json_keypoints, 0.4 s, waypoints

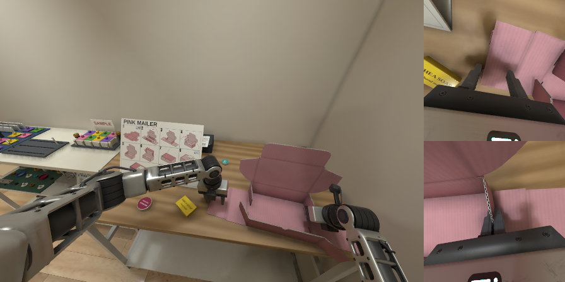R 500 -283 25, 52 6 -85, 12 -99 1, 2. L 463 92 27, 7 -7 -100, 4 -100 7, 55. Base. Camera 123 22 573, 80 20 -57, 24 -97 0
{"right": {"points": [436.7, -289.7, 127.4, 498.2, -271.7, 25.4, 500.9, -293.7, 25.6]}, "left": {"points": [454.2, 100.2, 146.1, 464.0, 54.7, 29.2, 461.0, 129.8, 24.0]}, "base": [0.0, 0.0, 0.000]}

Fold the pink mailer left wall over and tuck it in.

{"right": {"points": [436.9, -288.2, 111.7, 494.9, -270.6, 7.7, 497.6, -290.4, 7.8]}, "left": {"points": [475.0, 100.9, 133.0, 482.5, 54.6, 16.2, 483.5, 129.7, 10.8]}, "base": [-0.1, 0.0, 0.000]}
